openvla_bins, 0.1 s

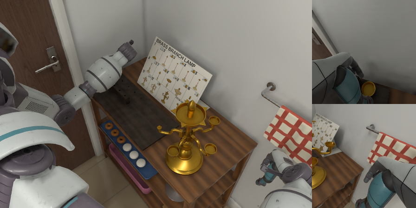R 390 252 984, -23 56 80, 46 -66 59, 34, tips 21 20 153, 21 96 155, 9 54 93. L -258 -198 1597, 1 46 89, 99 14 -8, 39, tips 22 -17 153, 21 -99 154, 9 -55 93. Base. Camera 1117, 0 -67 -74

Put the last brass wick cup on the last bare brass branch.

128 128 128 128 128 128 73 128 128 128 128 128 128 128 128 128 128 131 133 128 128 128 83 128 128 128 128 128 128 128 128 128 128 128 128
